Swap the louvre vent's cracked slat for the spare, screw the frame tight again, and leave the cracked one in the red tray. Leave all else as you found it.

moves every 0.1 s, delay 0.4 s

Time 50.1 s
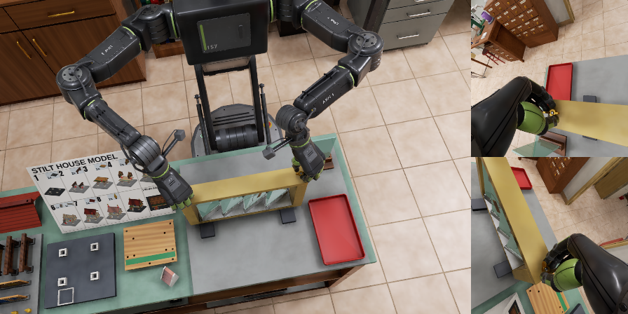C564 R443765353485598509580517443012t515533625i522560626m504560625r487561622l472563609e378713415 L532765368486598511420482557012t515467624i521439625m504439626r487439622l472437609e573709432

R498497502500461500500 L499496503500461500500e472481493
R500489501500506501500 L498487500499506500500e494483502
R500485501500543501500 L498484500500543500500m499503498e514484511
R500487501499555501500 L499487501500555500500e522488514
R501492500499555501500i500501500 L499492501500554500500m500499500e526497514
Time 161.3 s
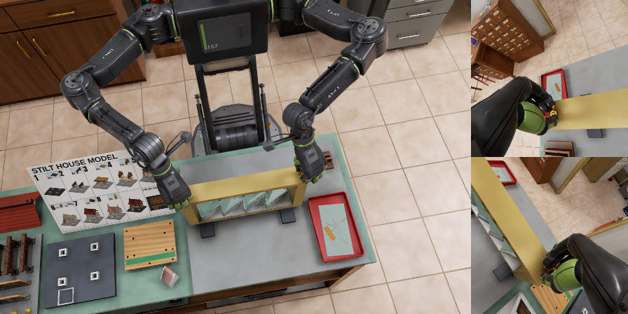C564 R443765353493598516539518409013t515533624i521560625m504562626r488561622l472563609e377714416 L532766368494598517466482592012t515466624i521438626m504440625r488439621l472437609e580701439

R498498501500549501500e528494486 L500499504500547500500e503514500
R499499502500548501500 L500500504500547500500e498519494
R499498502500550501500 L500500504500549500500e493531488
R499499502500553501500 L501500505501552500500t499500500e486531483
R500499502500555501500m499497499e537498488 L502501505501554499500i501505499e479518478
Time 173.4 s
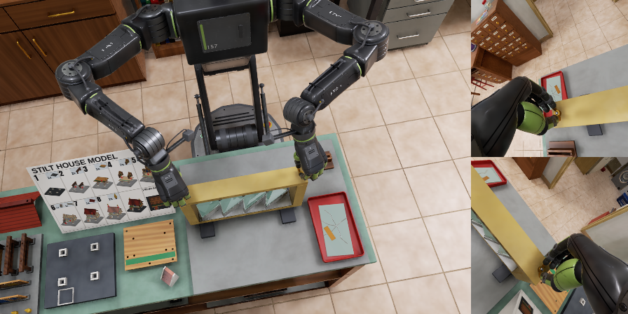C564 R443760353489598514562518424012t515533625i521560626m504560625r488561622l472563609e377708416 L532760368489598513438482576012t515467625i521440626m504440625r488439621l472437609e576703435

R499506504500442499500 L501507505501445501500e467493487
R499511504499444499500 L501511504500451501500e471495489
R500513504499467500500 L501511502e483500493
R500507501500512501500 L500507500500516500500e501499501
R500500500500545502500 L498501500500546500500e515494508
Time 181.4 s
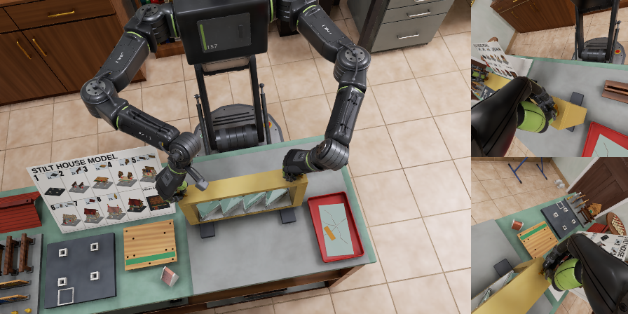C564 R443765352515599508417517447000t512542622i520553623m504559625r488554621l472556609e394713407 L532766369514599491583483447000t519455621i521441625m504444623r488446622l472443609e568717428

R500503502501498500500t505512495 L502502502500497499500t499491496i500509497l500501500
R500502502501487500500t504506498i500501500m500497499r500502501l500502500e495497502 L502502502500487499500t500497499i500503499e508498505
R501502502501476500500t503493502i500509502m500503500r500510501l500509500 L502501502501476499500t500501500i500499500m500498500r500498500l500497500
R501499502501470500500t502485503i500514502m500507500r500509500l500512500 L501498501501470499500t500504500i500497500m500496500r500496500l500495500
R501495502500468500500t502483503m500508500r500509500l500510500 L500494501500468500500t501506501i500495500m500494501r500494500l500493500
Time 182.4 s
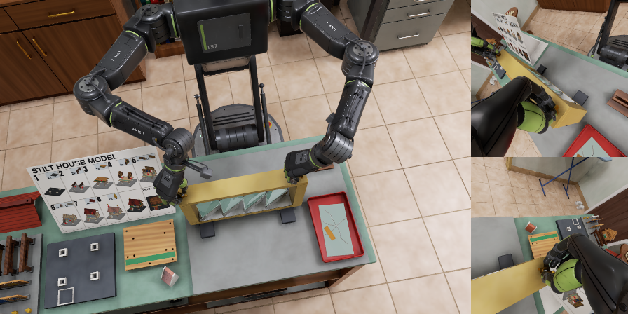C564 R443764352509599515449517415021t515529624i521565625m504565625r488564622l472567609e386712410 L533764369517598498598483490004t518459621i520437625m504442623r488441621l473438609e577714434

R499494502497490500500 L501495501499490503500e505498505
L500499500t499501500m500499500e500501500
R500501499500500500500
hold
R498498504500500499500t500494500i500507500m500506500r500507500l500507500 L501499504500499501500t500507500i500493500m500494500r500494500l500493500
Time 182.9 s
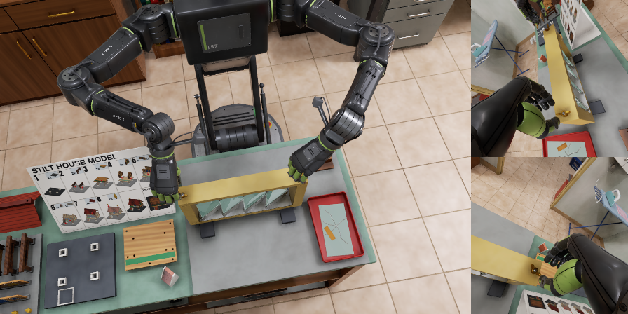C564 R442755353500600506501506400024t515527624i521566625m504567625r488567622l472569609e376711416 L533755368507600503590493544022t516471624i521434625m504434625r488433621l473432610e586710442

R491495511498499493500t500485500i500516500m500515500r500515500l501513500 L505496511500489506500t500516500i500484500m500485500r500487500l500487500
R484493517496497487500i500514500r500513500 L510494517500479512500m500486500r500487500
R480492520495496485500r500508500l500508500 L512493521501475514500t500509500r500491500l500491499
R480492521495495485500 L512494522501474515500
R481493519495495485500 L512494521501474515500e523500539
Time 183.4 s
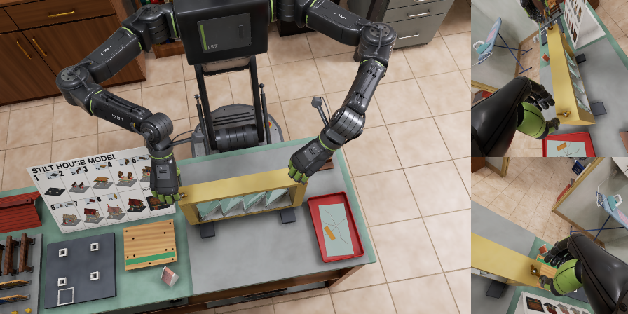C564 R441755353502600506502506400031t515524624i521570625m504570625r488571622l472573610e373712419 L533755368505600504588494547031t515476624i521430625m504430625r488429622l473427610e588711445

R481494518496496485500 L513495521501474514500e520499540
R481493519496496485500 L512494521501474514500
R481493520495496484500 L512495522501474515500
R481493519495495484500 L511494522501474515500
R482494518496496486500 L511494523502474515500
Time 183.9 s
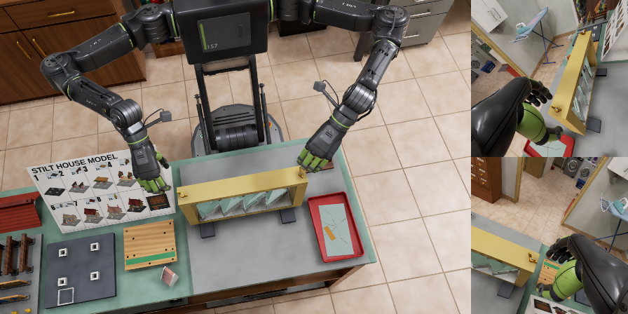C564 R432751363529596498511495401054t515512624i521582625m504582625r488582622l473584610e354718439 L539752379477597500555512582055t515488624i521418625m504418625r487418622l473416609e602712466

R489495511497498491500 L511495522502474515500
L510496520501476514500
L506497512501485508500
L502499504501495503500
hold
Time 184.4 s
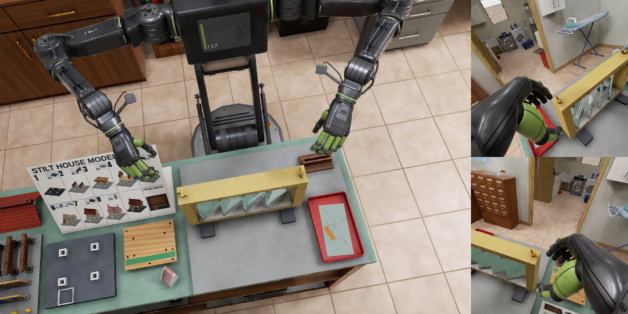C564 R422748372554584494515483403054t515512624i521582625m504582625r488582622l473584610e345720460 L544749390455588485504519598055t515488624i521418625m504418625r487418622l473416609e609716488

hold
R499499501
hold
hold
hold
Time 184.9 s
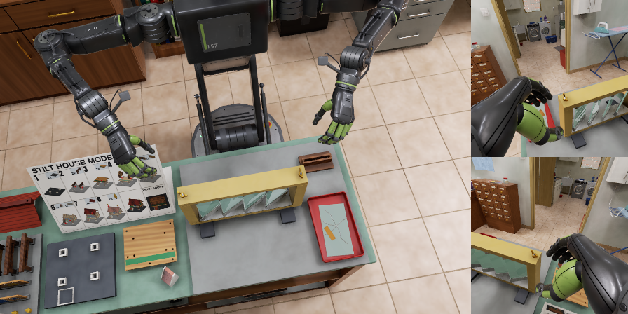C564 R422748372555583494515483403054t515512624i521582625m504582625r488582622l473584610e345721459 L546748394450583477484518597055t515488624i521418625m504418625r487418622l473416609e609718493

hold
hold
hold
hold
hold
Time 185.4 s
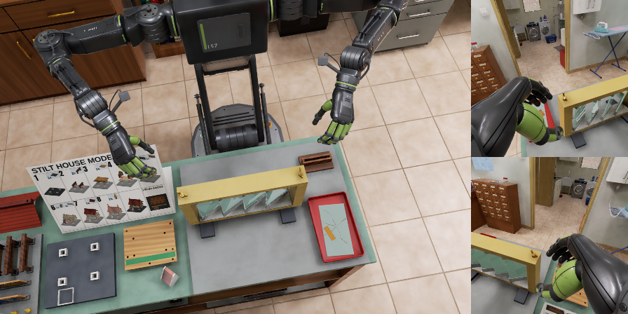C564 R422748372555583494515482403054t515512624i521582625m504582625r488582622l473584610e345721459 L546748394450583477485518597055t515488624i521418625m504418625r487418622l473416609e609718493

hold
hold
hold
hold
hold
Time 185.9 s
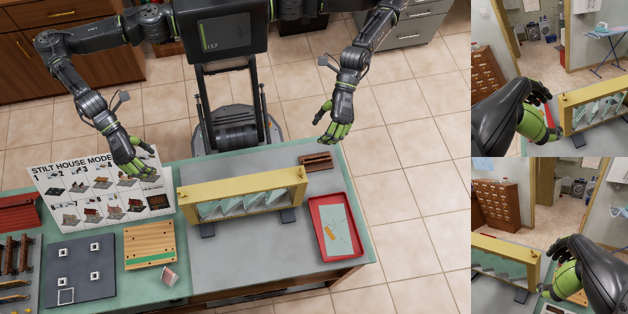C564 R422748372555583494515483403054t515512624i521582625m504582625r488582622l473584610e345721459 L546748394450583477485517597055t515488624i521418625m504418625r487418622l473416609e609718493

done
